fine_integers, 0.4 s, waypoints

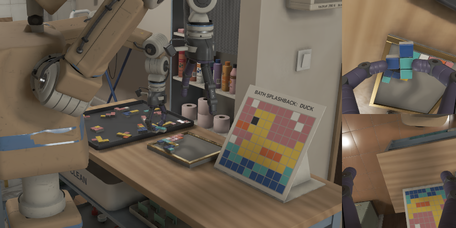R 337 -272 356, 0 0 -100, 0 100 0, 126, tips 0 -74 146, 0 74 147. L 465 282 77, 0 0 -100, 79 61 0, 32, tips 0 26 130, 0 -23 131. Base. Camera -177 -1252 688, 39 86 -32, 91 -41 1
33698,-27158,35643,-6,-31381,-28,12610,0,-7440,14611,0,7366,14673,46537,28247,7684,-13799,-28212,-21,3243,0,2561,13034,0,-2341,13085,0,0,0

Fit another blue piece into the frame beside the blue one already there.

33470,-26976,35763,-3,-31394,-4,12610,0,-7436,14613,0,7360,14675,46382,28377,7757,-13808,-28230,-7,1761,0,2062,12795,0,-1481,12765,-2248,5698,-1697
